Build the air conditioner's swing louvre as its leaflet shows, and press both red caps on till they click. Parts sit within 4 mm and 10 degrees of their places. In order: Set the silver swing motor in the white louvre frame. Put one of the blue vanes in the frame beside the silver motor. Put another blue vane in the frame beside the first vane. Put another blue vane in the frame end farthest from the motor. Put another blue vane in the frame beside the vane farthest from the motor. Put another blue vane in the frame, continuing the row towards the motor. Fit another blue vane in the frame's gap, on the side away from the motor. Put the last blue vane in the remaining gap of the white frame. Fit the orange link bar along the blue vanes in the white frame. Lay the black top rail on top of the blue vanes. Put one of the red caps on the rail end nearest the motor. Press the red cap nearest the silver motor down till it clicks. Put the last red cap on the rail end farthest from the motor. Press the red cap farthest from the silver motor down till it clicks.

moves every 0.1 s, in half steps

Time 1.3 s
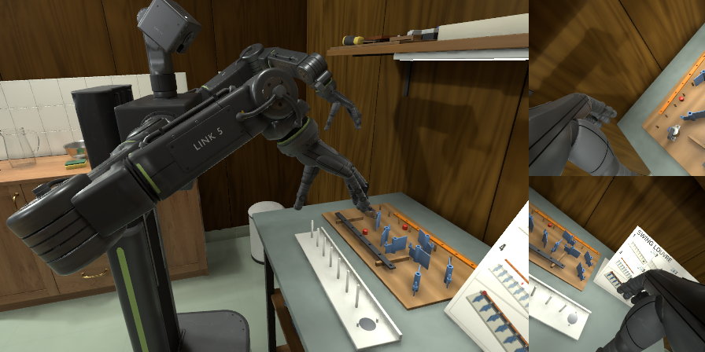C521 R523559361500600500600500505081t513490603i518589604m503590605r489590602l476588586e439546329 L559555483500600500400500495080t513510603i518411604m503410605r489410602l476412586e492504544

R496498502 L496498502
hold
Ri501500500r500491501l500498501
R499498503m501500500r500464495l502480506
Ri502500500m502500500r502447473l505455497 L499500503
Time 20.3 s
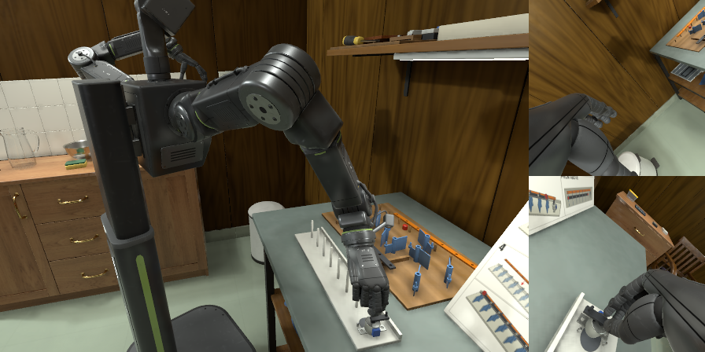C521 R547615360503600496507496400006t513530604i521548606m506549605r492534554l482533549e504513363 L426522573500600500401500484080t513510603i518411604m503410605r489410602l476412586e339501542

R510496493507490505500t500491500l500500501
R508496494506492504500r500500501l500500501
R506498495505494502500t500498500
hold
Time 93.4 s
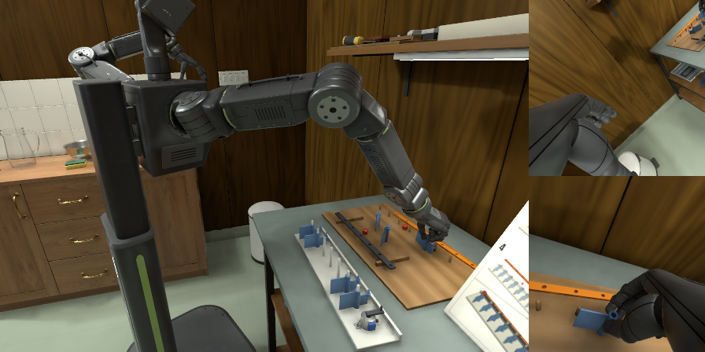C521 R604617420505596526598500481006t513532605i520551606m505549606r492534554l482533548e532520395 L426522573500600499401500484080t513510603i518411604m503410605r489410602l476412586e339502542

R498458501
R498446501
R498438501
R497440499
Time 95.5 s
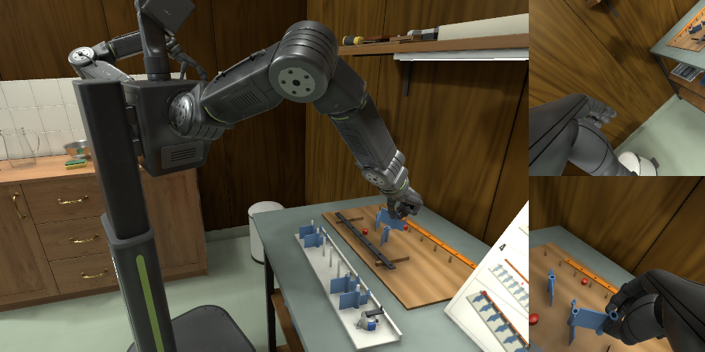C521 R578599419495597524594496535006t513531604i520550605m505549606r492535552l482533548e514505375 L426522573500600499401500484080t513510603i518411604m503410605r489410602l476412586e339502542

R397500498501428497500
R398500496501428497500e454508455
R398500496501428497500
R398500496501428497500
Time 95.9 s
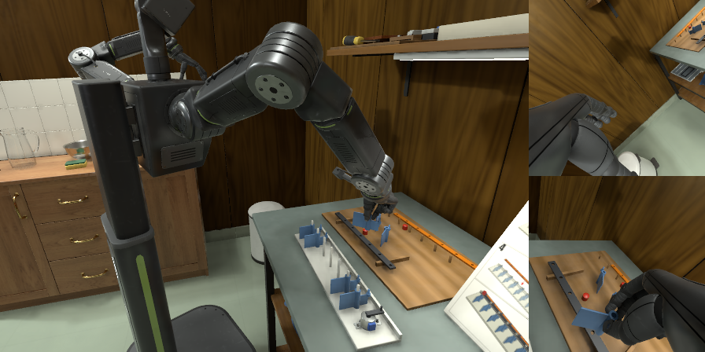C521 R561599419488597520572494569006t513531604i520550605m505549606r492535552l482533548e506506367 L426522573500600499401500484080t513510603i518411604m503410605r489410602l476412586e339502542

R398500496501428497500
R400500495501428497500
R403500493501430497500
R413500495502438499500
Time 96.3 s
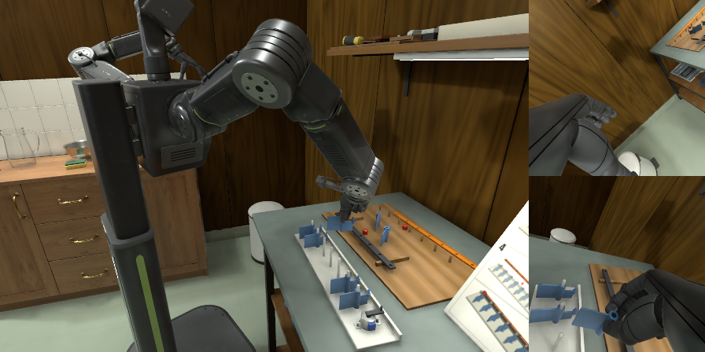C521 R544599418484598515538492592006t513531604i520550605m505549606r492535552l482533548e502505365 L426522573500600499401500484080t513510603i518411604m503410605r489410602l476412586e339502542

R425500496502446499500
R445508496503460501500
R462516496500474500500
R481516498500486500500
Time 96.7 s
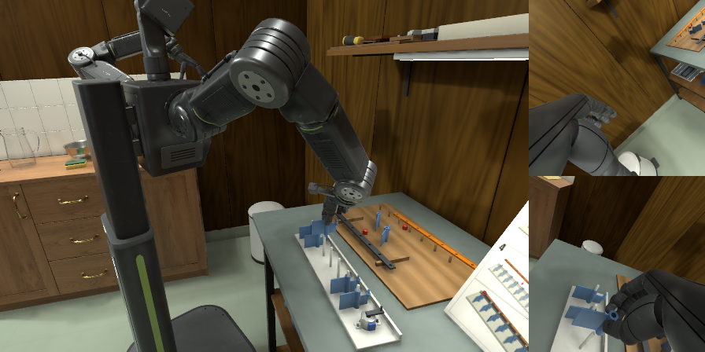C521 R536601418481598512517491598006t513531604i520550605m505549606r492535552l482533548e501505364 L426522573500600499401500484080t513510603i518411604m503410605r489410602l476412586e339502542

R490510498
hold
R497500499
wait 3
R497502499
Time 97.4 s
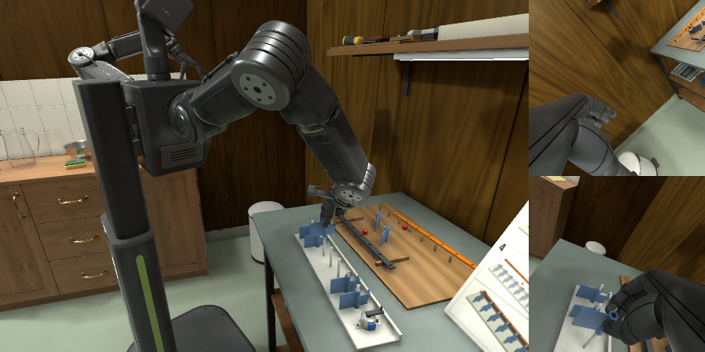C521 R535602418481597512516491598006t513531604i520550605m505549606r492535552l482533548e502506364 L426522573500600500401500484080t513510603i518411604m503410605r489410602l476412586e339502542

R497504499
R497506499
R500506500
R500508500
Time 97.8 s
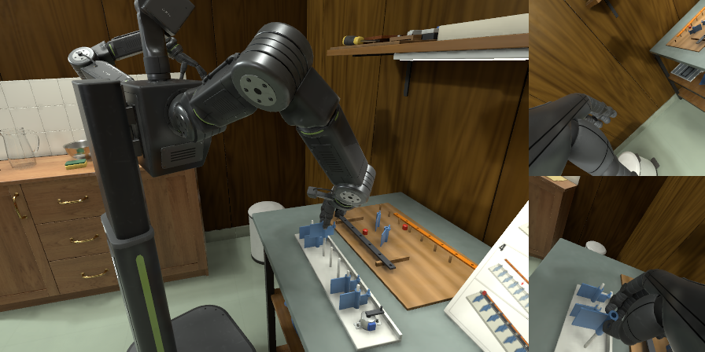C521 R535603418481597512516491598006t513531604i520550605m505549606r492535552l482533548e502506364 L426522573500600500401500484080t513510603i518411604m503410605r489410602l476412586e339502542

R500510500
R499510498
R497508499
hold
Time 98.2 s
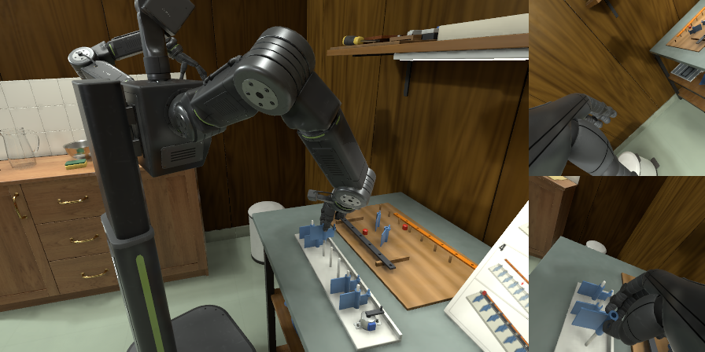C521 R535604417481597512516491598006t513531604i520550605m505549606r492535552l482533548e502508364 L426522573500600500401500484080t513510603i518411604m503410605r489410602l476412586e339502542

hold
hold
R500506500
R500514500
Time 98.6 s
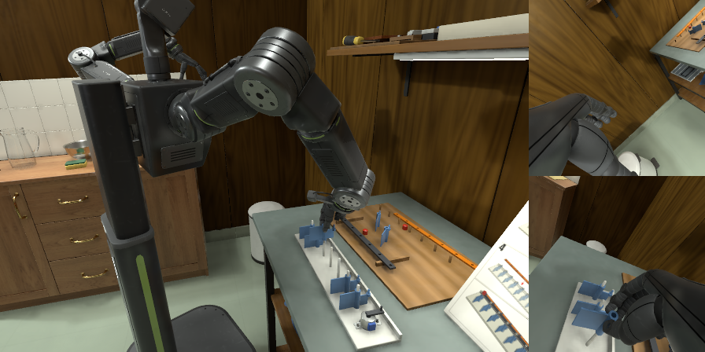C521 R535605418481597512516491598006t513531604i520550605m505549606r492535552l482533548e503508364 L426522573500600500401500484080t513510603i518411604m503410605r489410602l476412586e339502542

R500526500
R500534500
R500540500
R498542501
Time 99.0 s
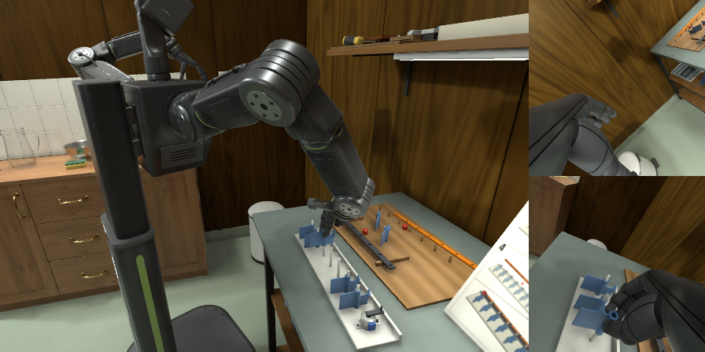C521 R535610418481597512516491598006t513531604i520550605m505549606r492535552l482533548e504512363 L426522573500600499401500484080t513510603i518411604m503410605r489410602l476412586e339502542

R497540499
R497536499
R500528500
R500520500
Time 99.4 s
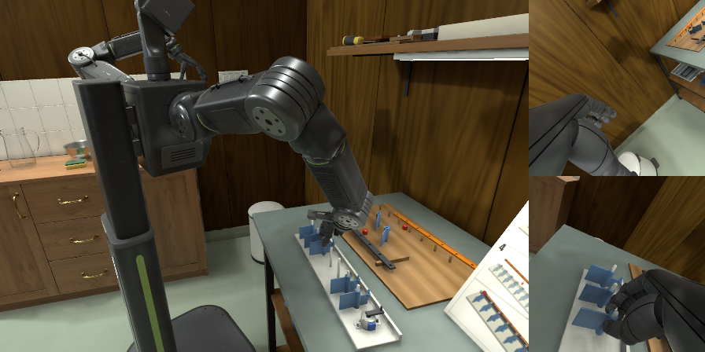C521 R535616418481597512516491598006t513531604i520550605m505549606r492535552l482533548e506518363 L426522573500600500401500484080t513510603i518411604m503410605r489410602l476412586e339502542

hold
hold
hold
R498500501m500498499
Rt500501500i500499500m500499500
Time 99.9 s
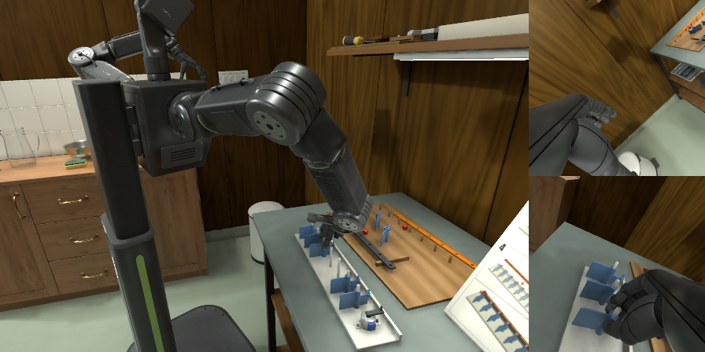C521 R535618418481597512516491598006t513531604i520550605m505549606r492535552l482533548e506519363 L426522573500600499401500484080t513510603i518411604m503410605r489410602l476412586e339502542

Rt500499500i500501500m500501500
Rt500499500i500502500m500502500
Rt500498500i500503500m500502500
Rt500497500i500503500m500503500
Rt500494500i500505500m500506500
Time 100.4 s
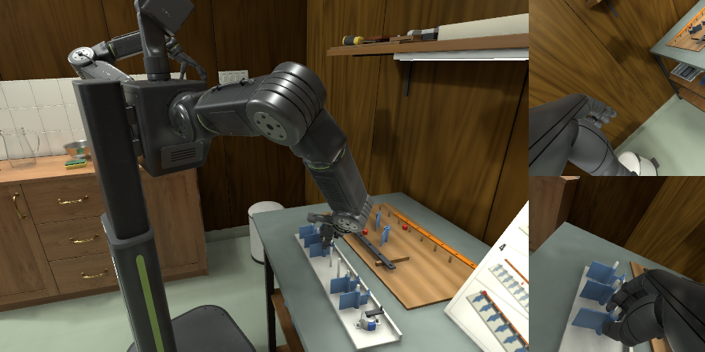C521 R535618418481597512516491598010t513529605i520553605m505551606r492535552l482533548e506519363 L426522573500600500401500484080t513510603i518411604m503410605r489410602l476412586e339502542

R499500498500498500500t500492500i500506500m500508500r500500501l500500501
Rt500493500i500504500r500500502
Rl500500501
Rr500499502l501500502
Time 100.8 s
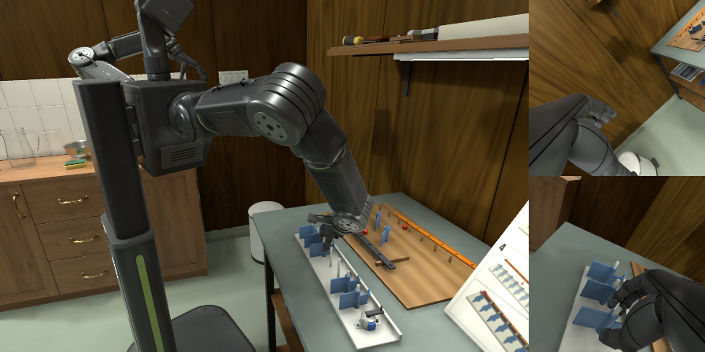C521 R535618417481597512515491598025t513521605i520558605m505559606r492535554l482533548e506519363 L426522573500600500401500484080t513510603i518411604m503410605r489410602l476412586e339502542

R498498501
hold
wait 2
R498480501
R503458501
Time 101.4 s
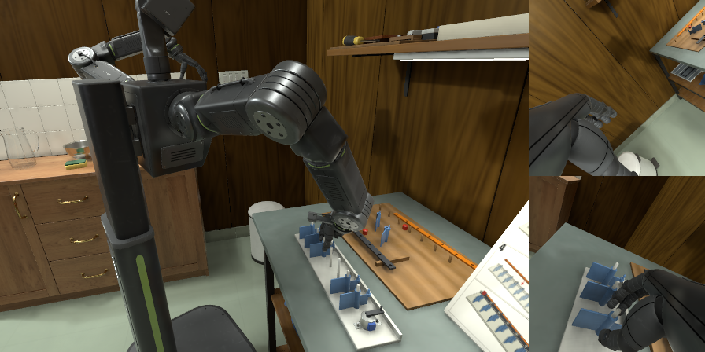C521 R535616418481597512515491598026t513520605i520558605m505559606r492534555l483533550e506518363 L426522573500600500401500484080t513510603i518411604m503410605r489410602l476412586e339502542

R516438506497492495500
R536434514497482490500
R560450524496466482500
R584472531495456476500
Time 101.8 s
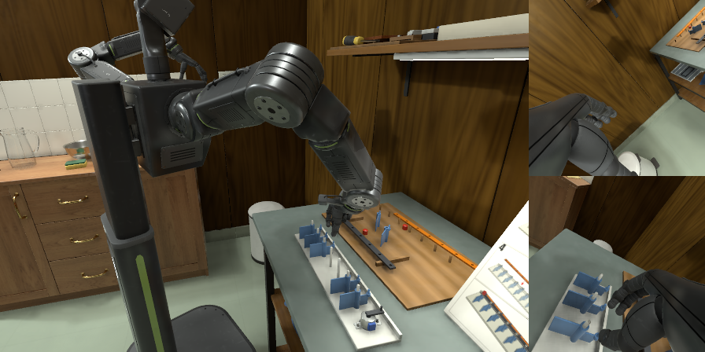C521 R540607419485598509506492600026t513520605i520558605m505559606r492534555l483533550e506513365 L426522573500600500401500484080t513510603i518411604m503410605r489410602l476412586e339502542

R597490535497450470500
R602496537499446470500
R602498533502446468500e510682497
R603498526503450465500e510708520
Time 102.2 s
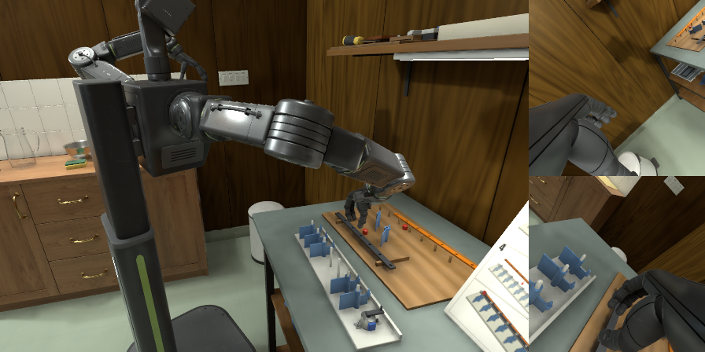C521 R559606426502600506469495595026t513520605i520558605m505559606r492534555l483533550e511531365 L426522573500600499401500484080t513510603i518411604m503410605r489410602l476412586e339502542

R603500526506452466500e526682554
R600502532505452469500e548622581
R588504535507454472500e558558583
R574504533507460477500e560508573
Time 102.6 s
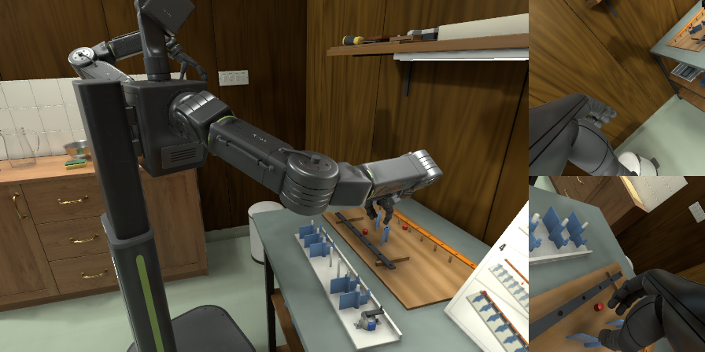C521 R576607430515598512445498583026t513520605i520558605m505559606r492534555l483533550e517556375 L426522573500600500401500484080t513510603i518411604m503410605r489410602l476412586e339502542

R551514522506474484500e544488550
R527524509504486489500e527488529
R510522502
hold
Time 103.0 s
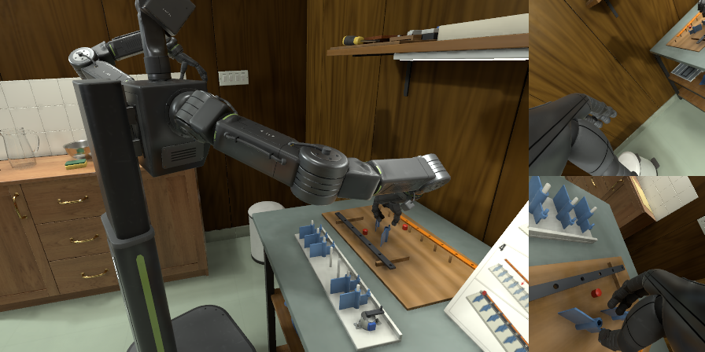C521 R581610433519597516438500578026t513520605i520558605m505559606r492534555l483533550e522554382 L426522573500600500401500484080t513510603i518411604m503410605r489410602l476412586e339502542

hold
hold
hold
R498510501499498498500
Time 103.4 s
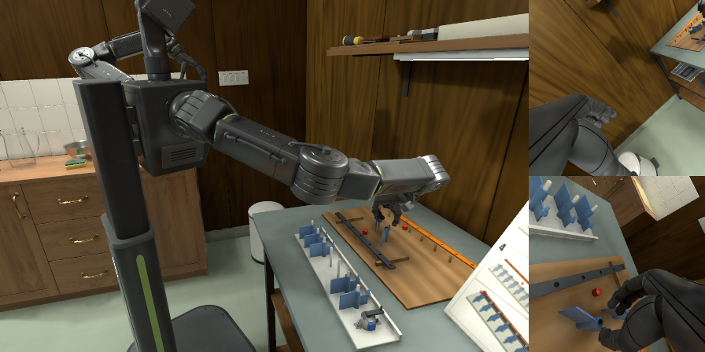C521 R581611433520597516438500578026t513520605i520558605m505559606r492534555l483533550e523554382 L426522573500600499401500484080t513510603i518411604m503410605r489410602l476412586e339502542

R499522498e505500506
R499532498499496498500
R499532498
R498526501
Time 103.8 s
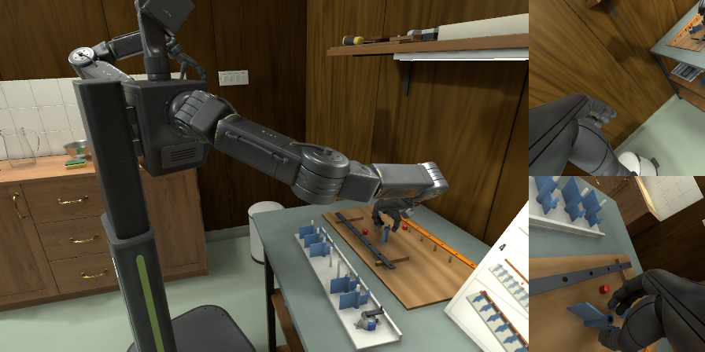C521 R581616433520597516436501577026t513520605i520558605m505559606r492534555l483533550e523555384 L426522573500600499401500484080t513510603i518411604m503410605r489410602l476412586e339502542

R497518499
R497510499
hold
hold
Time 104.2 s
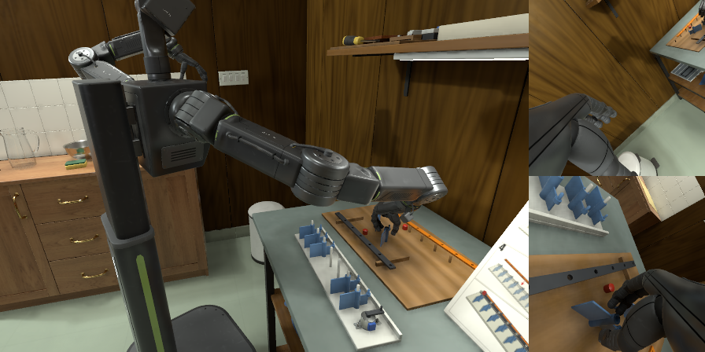C521 R581618432520597516436501577026t513520605i520558605m505559606r492534555l483533550e523556384 L426522573500600500401500484080t513510603i518411604m503410605r489410602l476412586e339502542

hold
Rt500503500i499497500m500496500
Rt500506500i499495500m500494500
Ri500495500m500494500
Rt500505500i500495500m500494499
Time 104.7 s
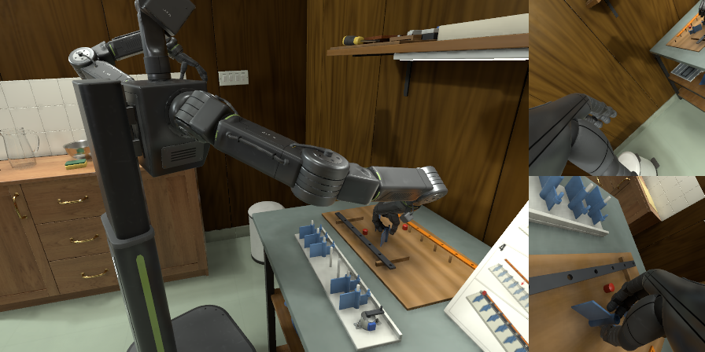C521 R581618433520597516436501577015t513525605i520554605m505553606r492534555l483533550e523556384 L426522573500600499401500484080t513510603i518411604m503410605r489410602l476412586e339502542

Rt500504500i500495500m500494499
Rt500504500i500495500m500494500
Rt500505500i500495500m500495500
Rt500505500i500494500m500495500
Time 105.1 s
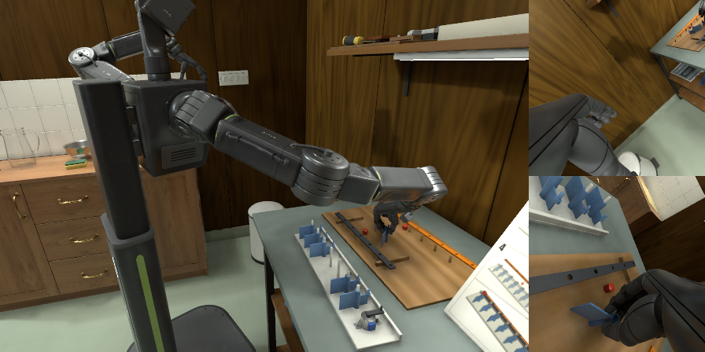C521 R581618433520597516436501577006t513529605i520548606m505547606r492534555l483533550e523556384 L426522573500600499401500484080t513510603i518411604m503410605r489410602l476412586e339502542

Rt500503499i500498499m500499499
Rm500499499r500500499l500500499
R498498501t500504498i499500499r500500498l500500498
R498490501
